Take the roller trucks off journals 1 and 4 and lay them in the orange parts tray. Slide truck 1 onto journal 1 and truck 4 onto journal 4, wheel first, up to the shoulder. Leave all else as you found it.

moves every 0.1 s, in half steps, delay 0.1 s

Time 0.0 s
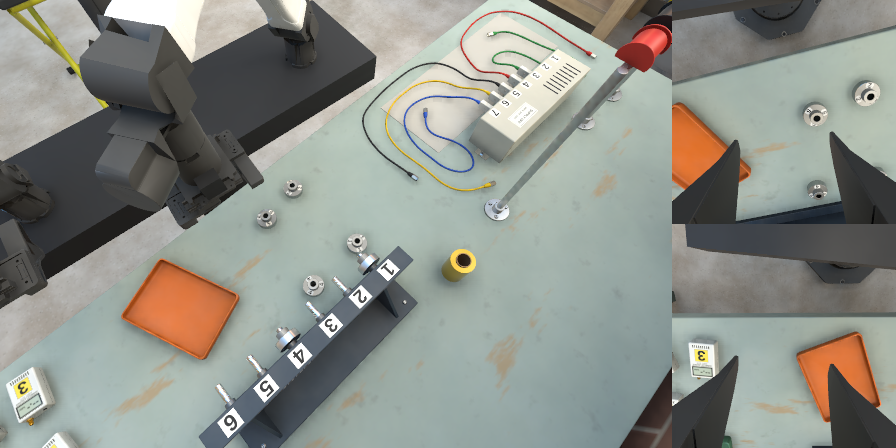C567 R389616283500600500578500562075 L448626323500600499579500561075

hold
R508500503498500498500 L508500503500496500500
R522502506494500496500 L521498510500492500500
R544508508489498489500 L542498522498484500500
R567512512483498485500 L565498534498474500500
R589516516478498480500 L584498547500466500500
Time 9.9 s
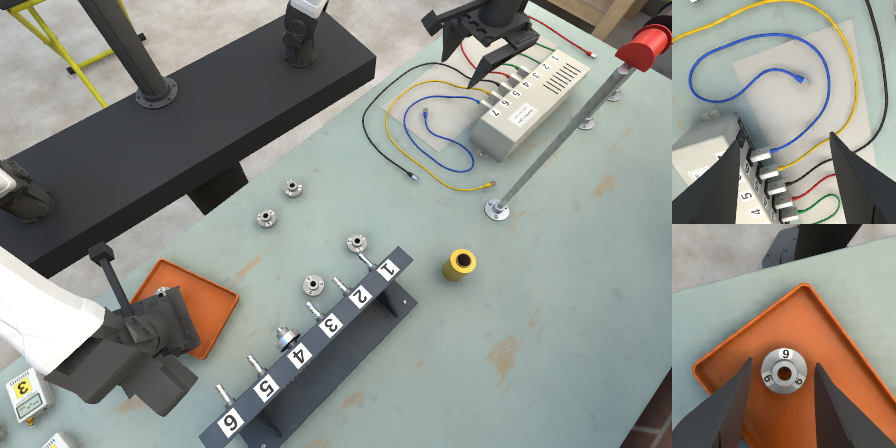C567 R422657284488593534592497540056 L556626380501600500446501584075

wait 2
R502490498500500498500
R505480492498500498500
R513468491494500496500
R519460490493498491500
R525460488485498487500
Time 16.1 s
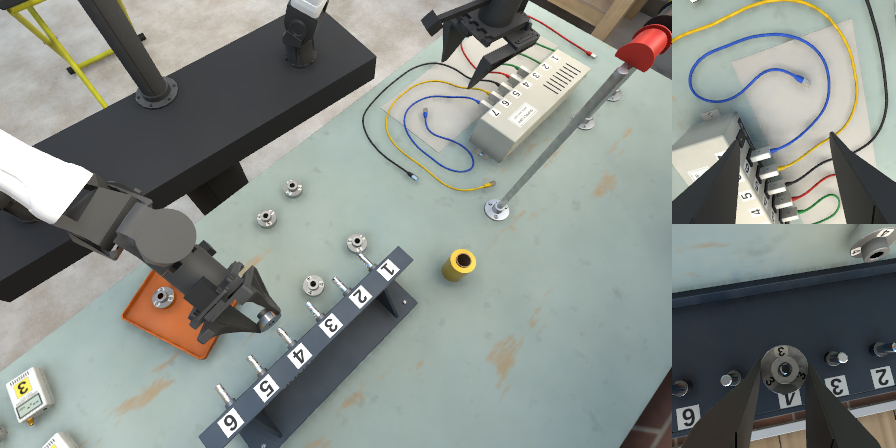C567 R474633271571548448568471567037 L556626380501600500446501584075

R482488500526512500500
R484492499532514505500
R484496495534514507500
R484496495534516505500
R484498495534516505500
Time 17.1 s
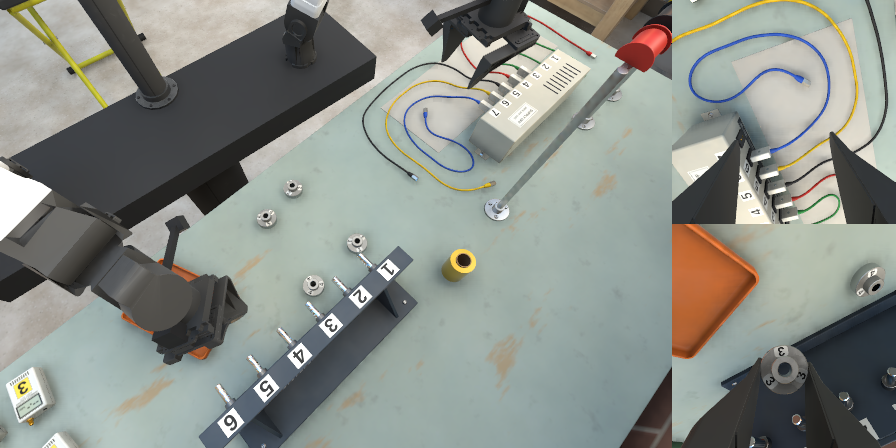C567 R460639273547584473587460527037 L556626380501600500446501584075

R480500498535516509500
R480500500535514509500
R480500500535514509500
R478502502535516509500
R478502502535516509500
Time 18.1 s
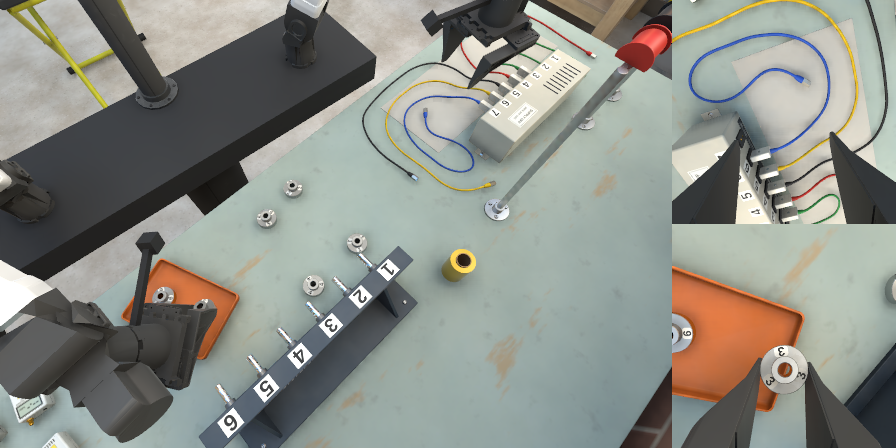C567 R446644275527594520596477481037 L556626380501600500446501584075

R477502506537516509500
R480504504535516509500
R482508504533514509500
R486518503526512506500
R492524505518508502500
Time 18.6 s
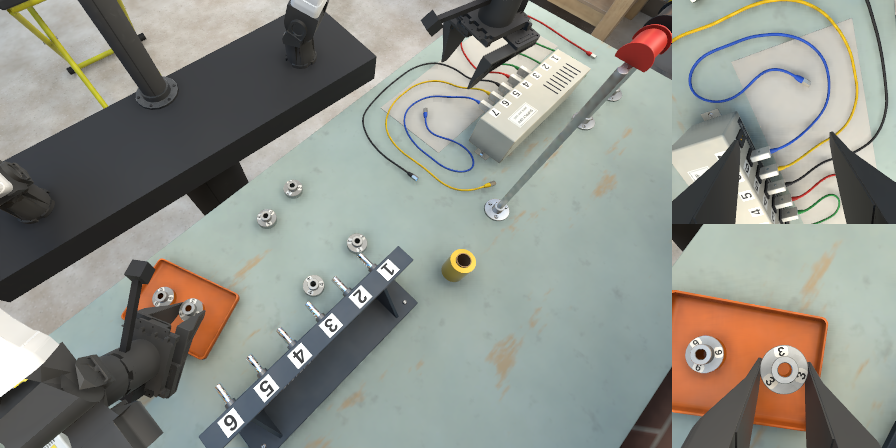C567 R440647275521588543594494466037 L556626380501600500446501584075

R498520504
R500514504
R502506504504502500500
hold
R500496502
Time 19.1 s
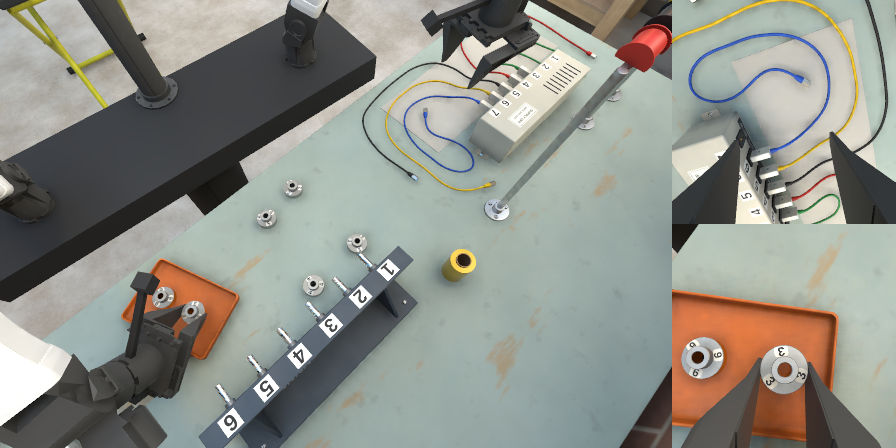C567 R439652276522586546593496463037 L556626380501600500446501584075

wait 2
R502502504504500498500
R502508504506500497500
R502514504
R500518504506500497500
R500514504
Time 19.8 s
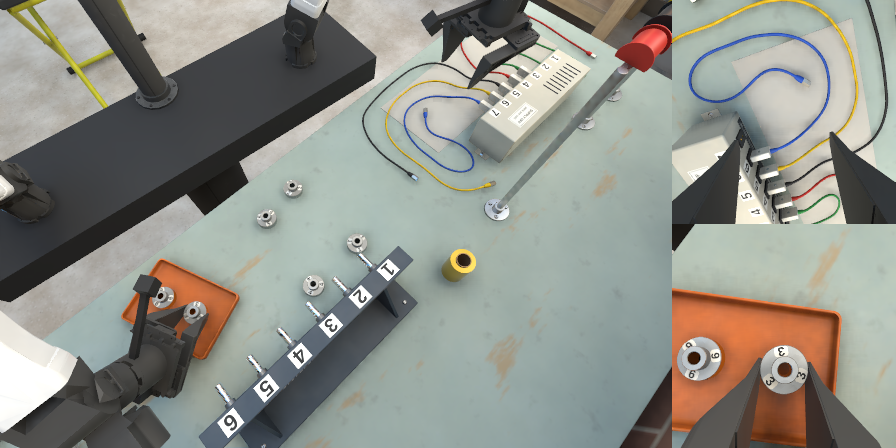C567 R439654276522585547593496463037 L556626380501600500446501584075

R502508504504500496519
R502500504
R500498502
hold
hold
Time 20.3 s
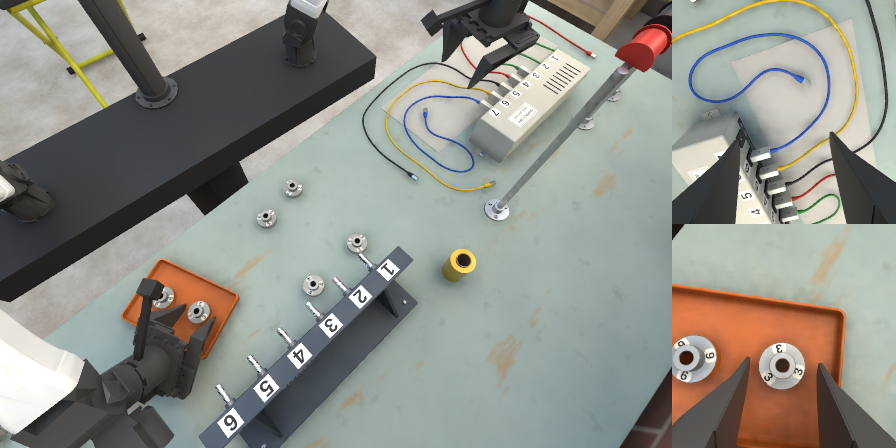C567 R439656276523585548593495464056 L556626380501600500446501584075

hold
R500492498500500500500 L491504489500500504500
R499484494498500500500 L482506474497502508500
R493470487 L470508455495502512500
R491454489 L457512436495504516500
R485434491 L447514417493504517500
R476424494 L440516407490504519481
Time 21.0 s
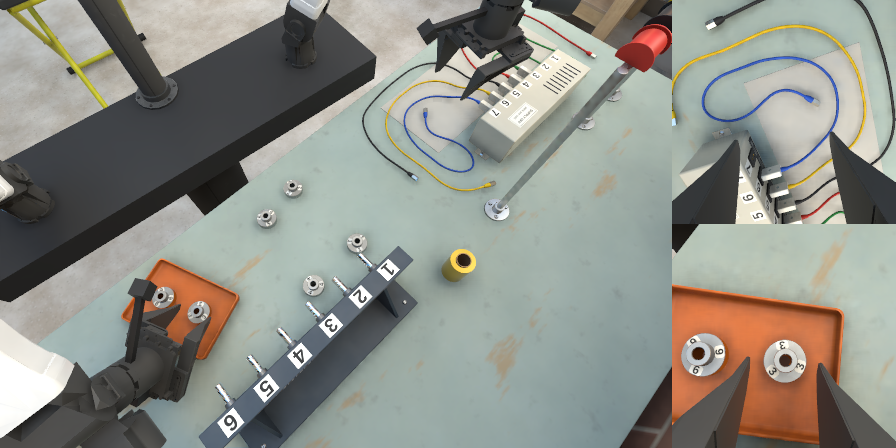C567 R438652275523585548593496464056 L550627372494600497447499585075

R470428499498500500500 L440516405490504519500
R467436505 L438518404490504521500
R473454506 L442518403488504519500
R482470504 L444516403488504519500
L442514403488506519500
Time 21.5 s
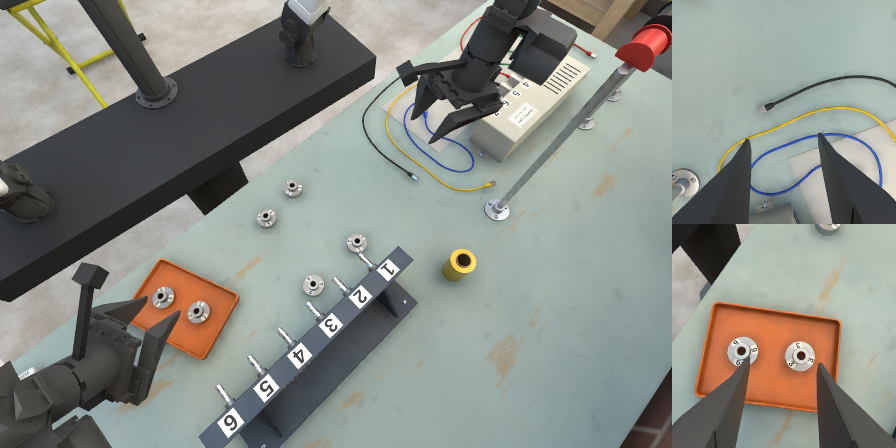C567 R431636275523585548593495464056 L536631349478597489451499587056

L440514403488506519500
L440516403490506521500
L442516403490504521500
R496496500 L444520405490504519500
L445520413491504517500
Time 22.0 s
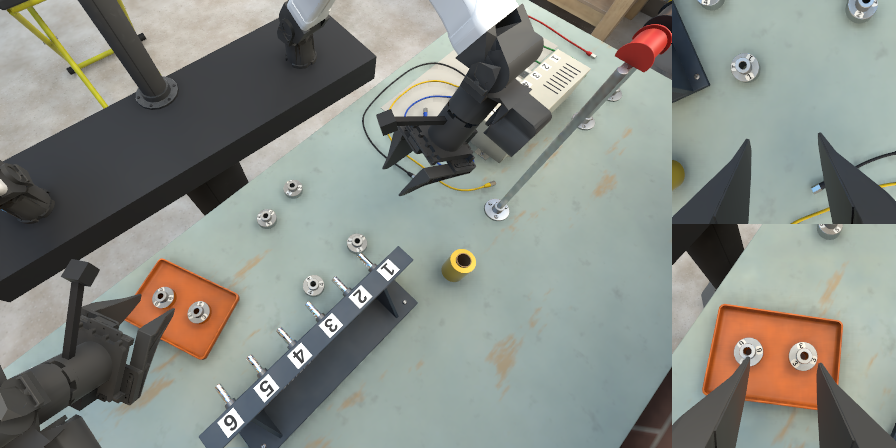C567 R431634275523585548593495464056 L522635325461590481455499589056

L452526430493504513500
L462530447495502510500
L474528470497502508500
L485522487
L490514495
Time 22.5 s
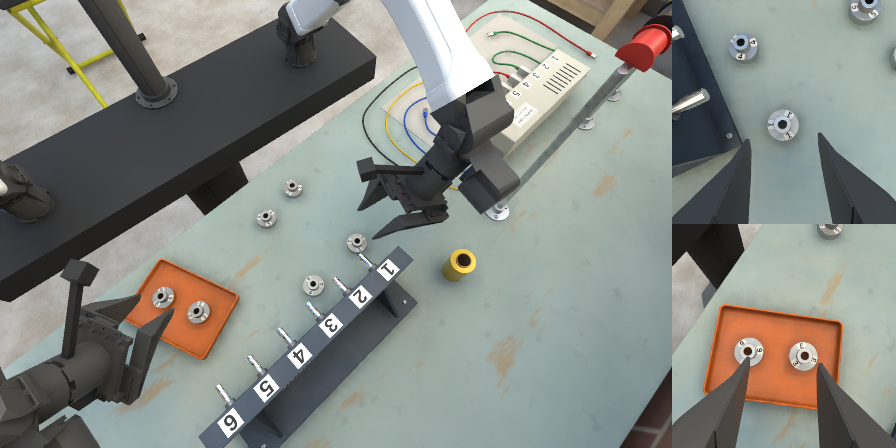C567 R430634275523585548593495464056 L511641310452585477457500590056

L496508498
L496506500
L496504502502500502500
hold
hold
L496512498502500500500
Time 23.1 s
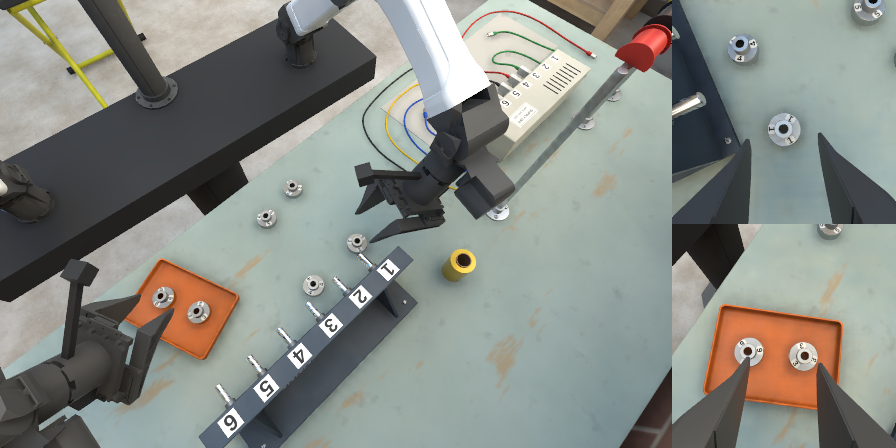C567 R430634275523585548593495464056 L511642309451584477457500591056

L494522498
L492536499504500500500
L490546499504500498500
L488552497
L488550495
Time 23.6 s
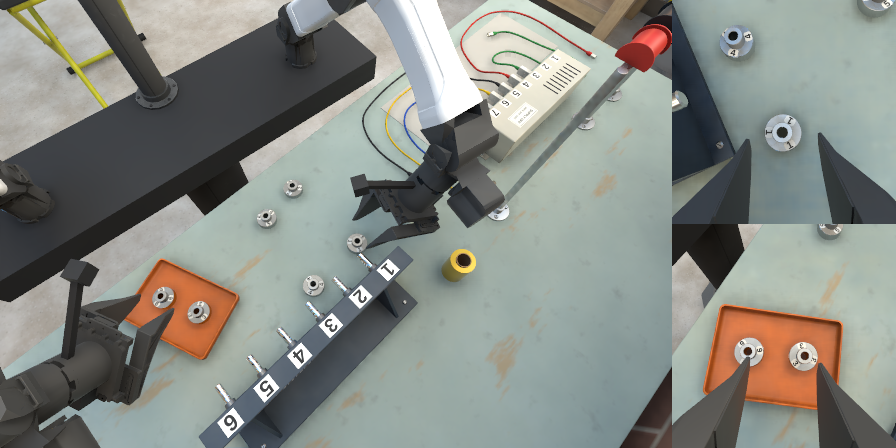C567 R430634275523585548593495464056 L509649309452585479458499591056

L488546497504500500500
L490540497
L492530499
L494520499
L496514502
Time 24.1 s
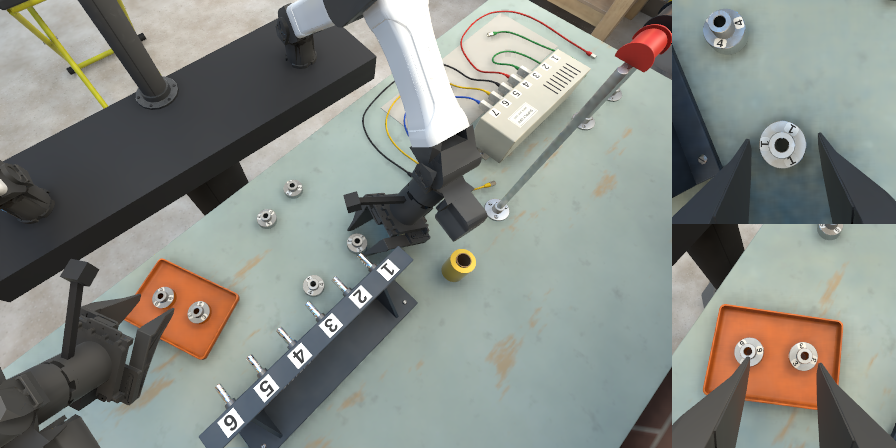C567 R430634275523585548593495464056 L507657308452585479458498591056

hold
L498508502500500500460
L496508502502500500460
L496510502502500500460
L498510502500500500490
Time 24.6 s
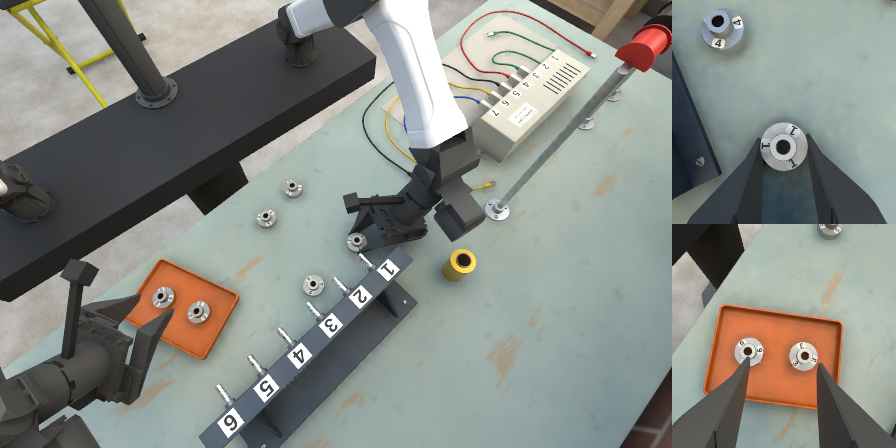C567 R430634275523585548593495464056 L507658308452585479457498590037

L498510502500500500490
L496510502502500500490
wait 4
L498494498500500500500
L498480496498500502500
L504466496496500502500
L508454495494500499500
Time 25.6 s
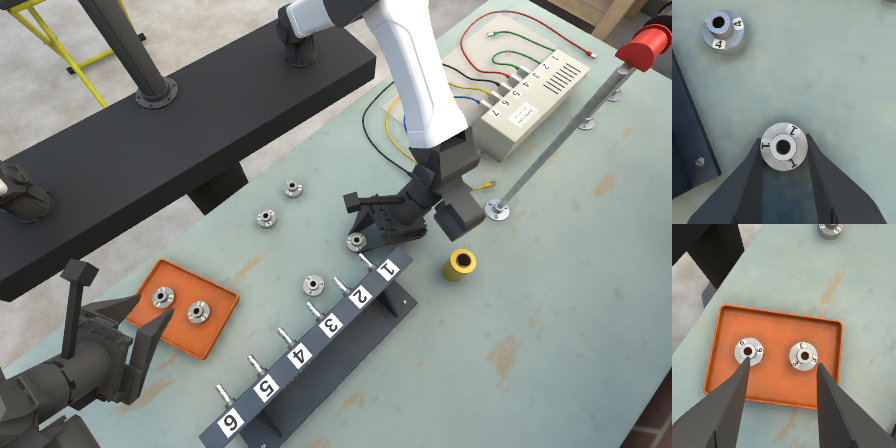C567 R430634275523585548593495464056 L507657308451585479457497590037

L510442495492500495500
L512436495491502491500
L506444495489508483500
L499460494488512475500
L494474496486514471500
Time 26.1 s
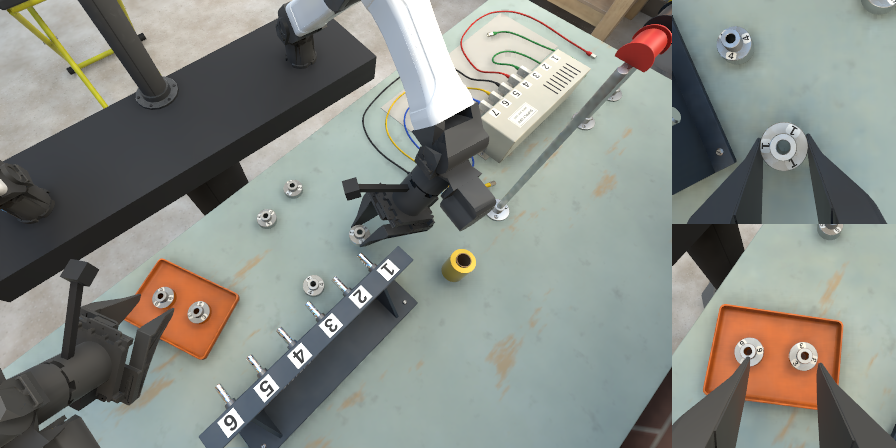C567 R430634275523585548593495464056 L508647308458588478461505592037

L488482495485518467500
L487482493485518465500
L489480493485518465500
L491480491483518464500
L493480491483518464500
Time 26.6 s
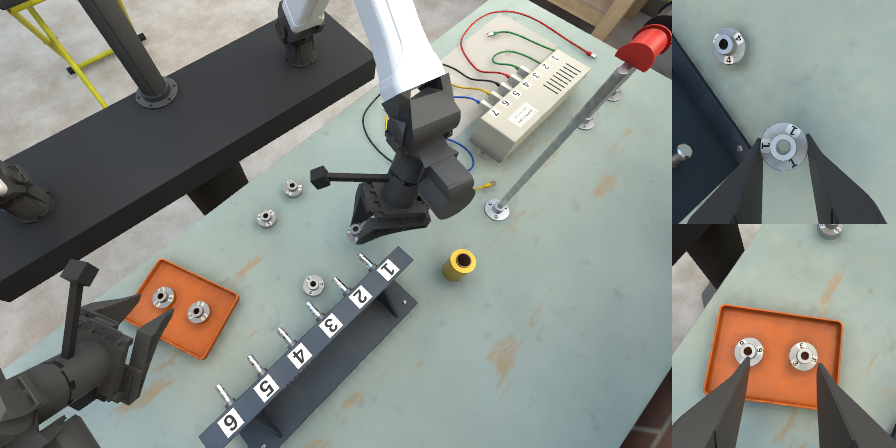C567 R430634275523585548593495464056 L507645307479594474476521595037

L491480491483518462500
L491478489483518462500
L491478489483518462500
L491476487481516462500
L491476489481516464500
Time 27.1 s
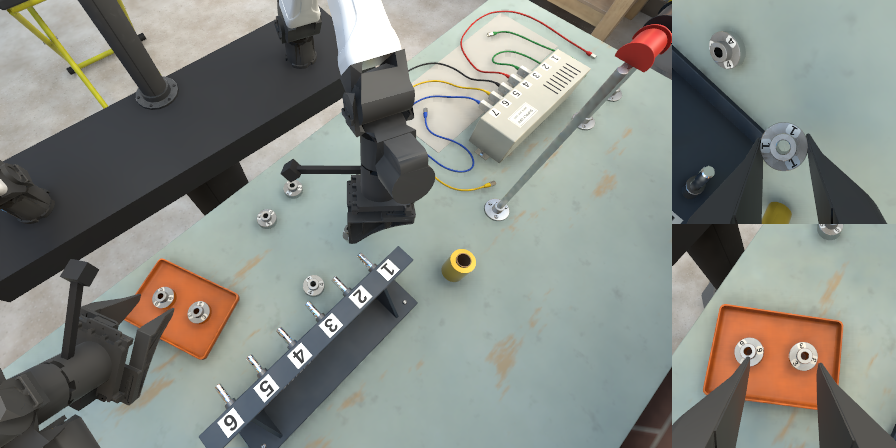C567 R430634275523585548593495464056 L505643306504593464500536593037

L493476487481518464500
L493476485483518462500
L493476485481516462500
L491474485481516462500
L493474487481516462500
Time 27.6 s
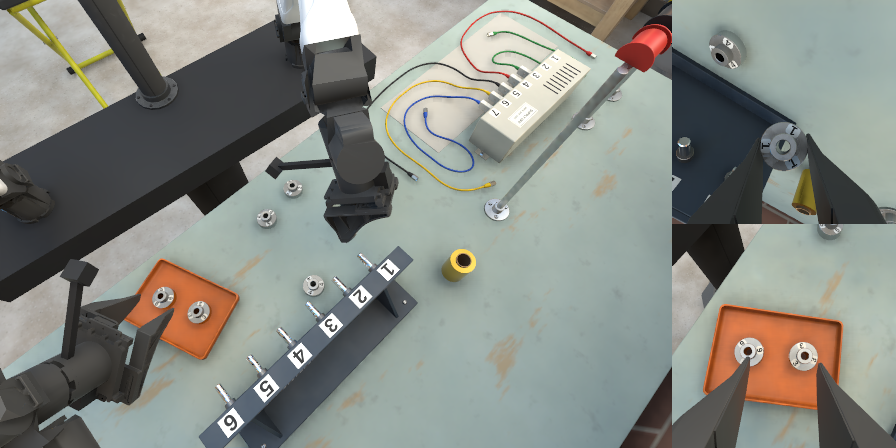C567 R430634275523585548593495464056 L502640305525584452525542587037

L491472485481518462500
L493472485481516462500
L493470485479516462500
L491470485479516462500
L491468485479516462500
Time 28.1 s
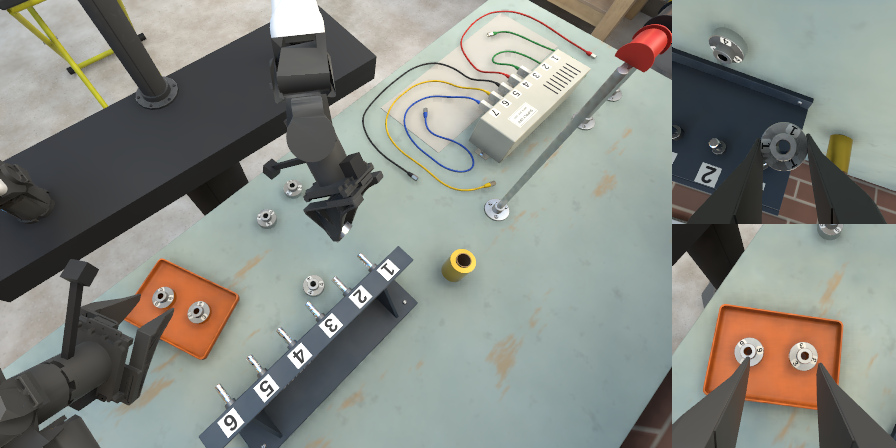C567 R430634275523585548593495464056 L500637304541567438550540577037

L495470484481514466500
L502474480484510473500
L508480477488508479500
L515480469489504487500
L519482467490502495500
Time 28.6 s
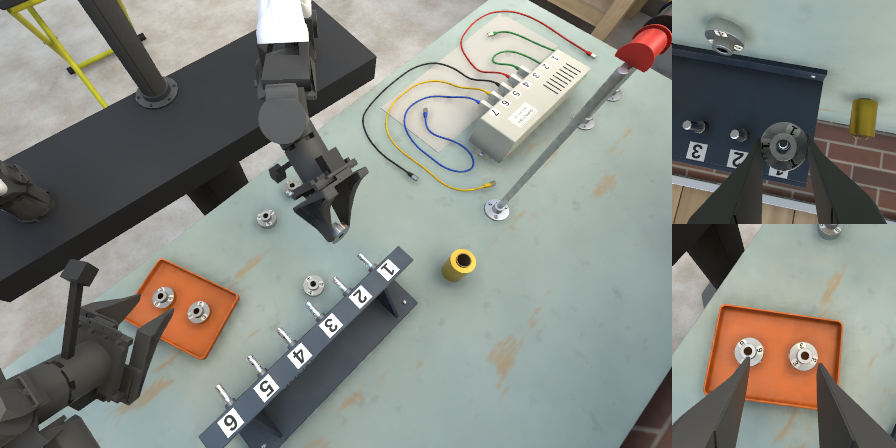C567 R430634275523585548593495464056 L499635302548550428568531567037

L516484471
L514482479
hold
L505480484
L505482486
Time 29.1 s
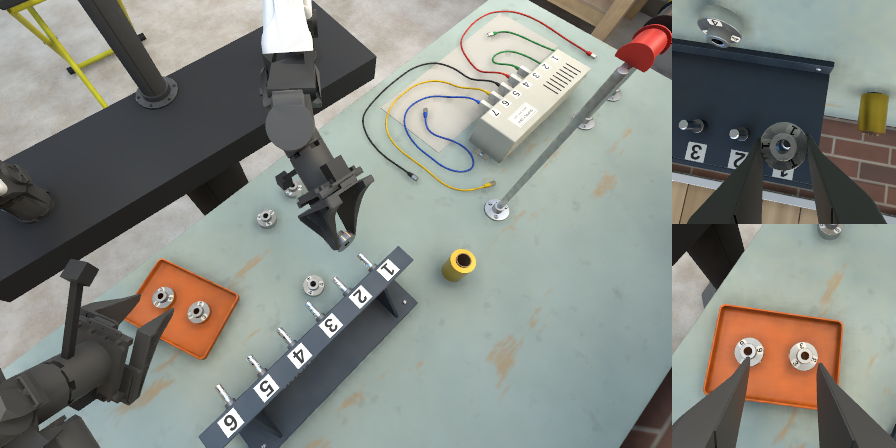C567 R430634275523585548593495464056 L502635299548549427569531566037

hold
hold
hold
L507482485
L509482483
L512482481
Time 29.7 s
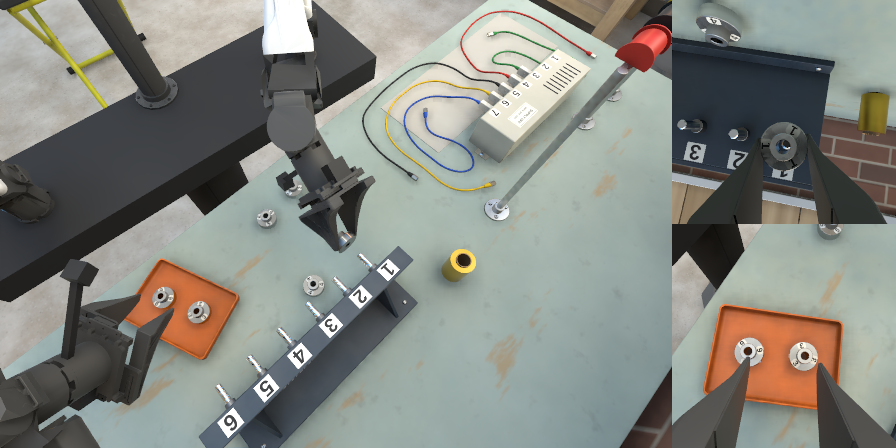C567 R430634275523585548593495464056 L502635299548549427569531566037

L512480481
L514480479
L514480479
L514482479
L514482479
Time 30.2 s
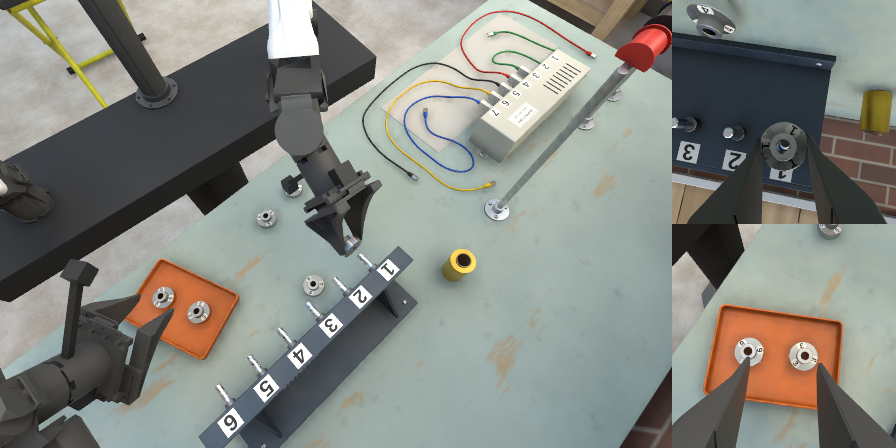C567 R430634275523585548593495464056 L505635297548549427569531566037

L514482481
L511482483
L509482483
L507482483
L509482483
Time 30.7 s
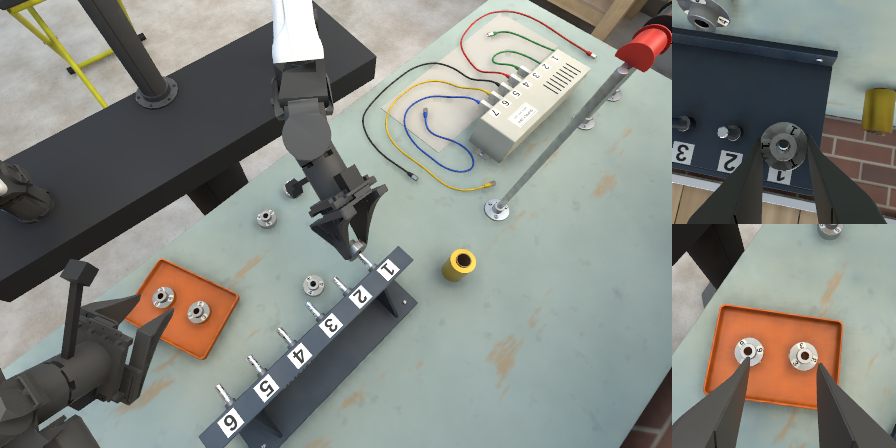C567 R430634275523585548593495464056 L507635295548549427569531566037

L511482483494500498500
L514482481
L516482479
L516482479
L516486481494498499500
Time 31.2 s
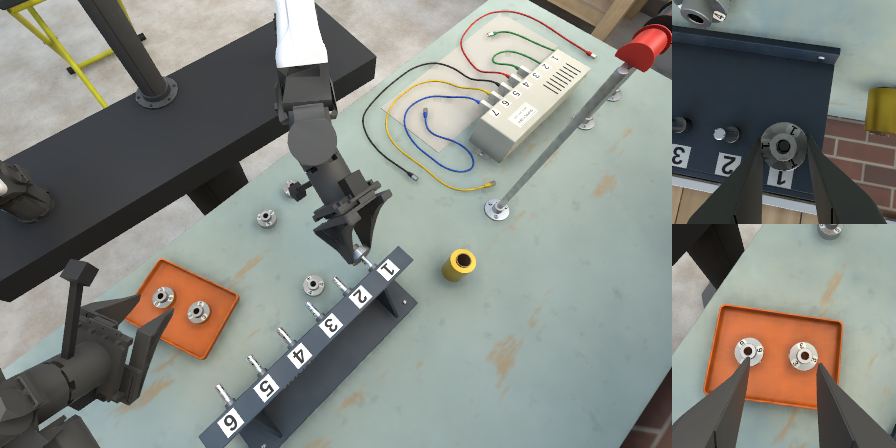C567 R430634275523585548593495464056 L508635293548549427569530565037

L515490483496498500500
L513494485498500498500
L513496487
L513500489500498500500
L513500489500498500500
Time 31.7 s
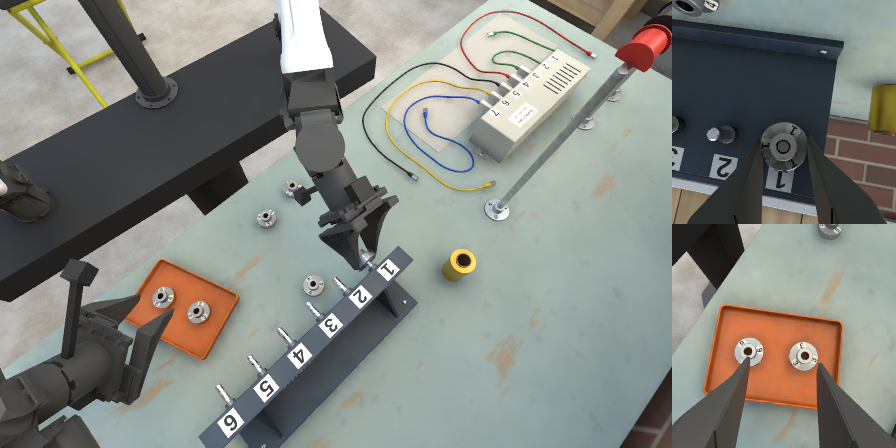C567 R430634275523585548593495464056 L510635291548549427569530565037

L513502489
L511502491
L508502495
hold
R498498500
hold
R496498498500500500500 L508502495500500500519
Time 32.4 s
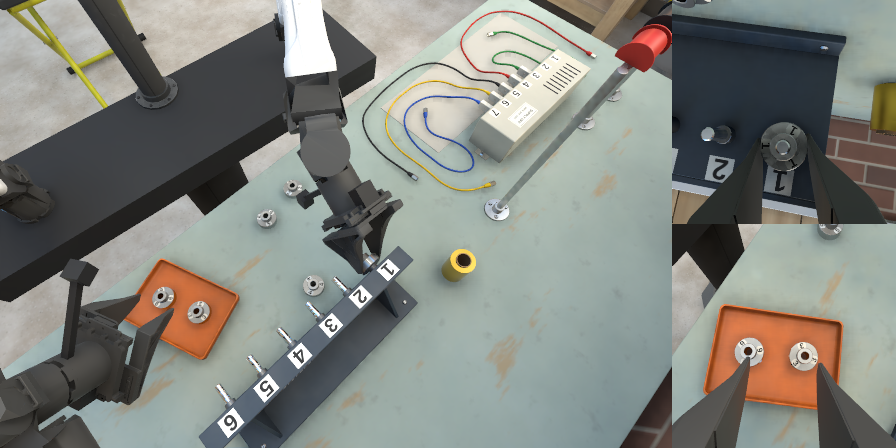C567 R430634275523585548593495464056 L512635290548549427569530566037

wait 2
R500498500 L502502498
L498500500
L494498505
L485498515
L474498526
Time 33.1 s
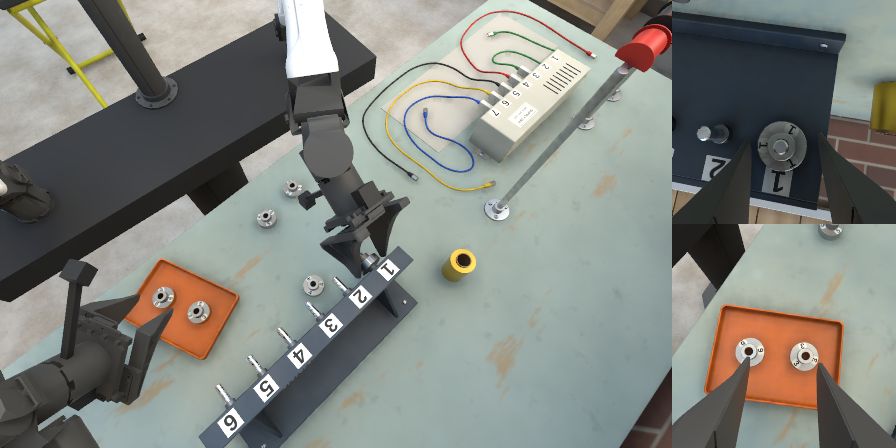C567 R430634275523585548593496464056 L512635289548549427569530566056

L462498527502500500500
L448502524506496501500
L434512519516492501500
L423530512528490502500
L417540503536488503500
